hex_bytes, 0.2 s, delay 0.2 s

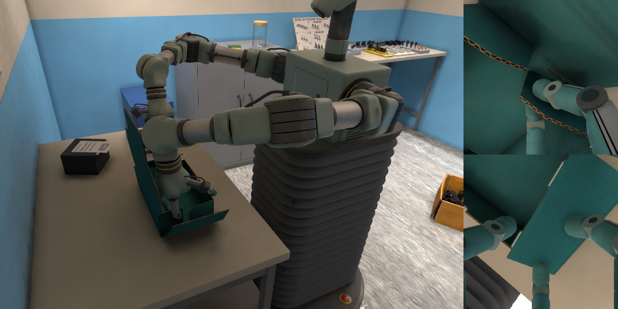R -193 484 872, 15 91 -38, -43 41 81, 52, tips 0 -34 147, 29 17 146, -29 17 147. L -122 555 646, 8 100 5, 13 4 -99, 66, tips 0 0 144, 96 -54 129, -7 -10 142. Base. Camera 602, 1 50 87, 100 -3 0

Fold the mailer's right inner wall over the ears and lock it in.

8028D786D94480681BA29800800800800800800800800800804802809800800800888800800800800800800800800800800800800
